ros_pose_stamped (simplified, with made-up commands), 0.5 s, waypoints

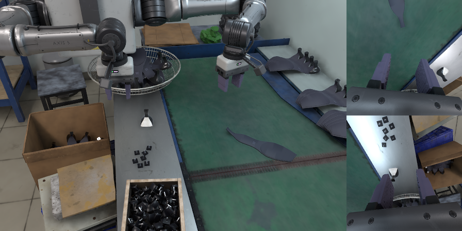R 447 77 231, -3 -1 -100, -6 -100 1, 42. L 397 437 195, -1 0 -100, 34 -94 0, 46. Camera 1154 109 677, -78 14 -61, 17 98 1
right_pose: {position: {x: 0.4472, y: 0.0768, z: 0.2306}, orientation: {x: 1.000, y: -0.028, z: -0.014, w: 0.003}}
right_gripper: {position: 0.0422}
left_pose: {position: {x: 0.3974, y: 0.4371, z: 0.1951}, orientation: {x: -0.985, y: -0.170, z: 0.003, w: 0.000}}
left_gripper: {position: 0.0459}

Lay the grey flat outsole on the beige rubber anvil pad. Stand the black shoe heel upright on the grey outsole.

right_pose: {position: {x: 0.3664, y: 0.1285, z: 0.1440}, orientation: {x: 0.998, y: -0.053, z: -0.033, w: 0.000}}
right_gripper: {position: 0.0424}
left_pose: {position: {x: 0.4097, y: 0.4509, z: 0.0851}, orientation: {x: -0.942, y: -0.336, z: -0.002, w: -0.002}}
